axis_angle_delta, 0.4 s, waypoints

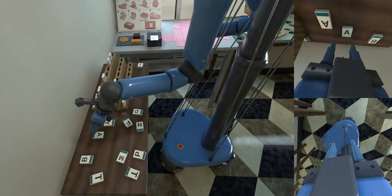R 186 -204 804, 7 1 -100, -48 -87 -4, 44. L 413 523 920, 45 21 -87, -33 94 6, 44. Base. Camera 26 763 1489, 32 -60 -73, -91 -42 -5

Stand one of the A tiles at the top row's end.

right position: 0.0 0.0 0.0
left position: -1.3 0.7 -2.5; rotation: -0.42 -0.27 0.87 7.1
base: 0.0 0.0 0.0
